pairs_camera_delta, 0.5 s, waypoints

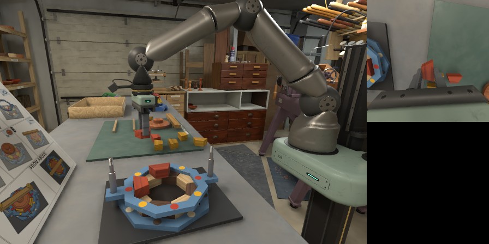R -131 27 640, -1 96 27, -46 -25 85, 29. Base. Camera 293, 1 -96 -27

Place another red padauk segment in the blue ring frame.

position x=+74 y=+20 z=-111 rotation rx=-0.7 ry=+50.4 rz=+13.9 grip=-11 | base forward=+0 left=+0 turn_left=+0.0
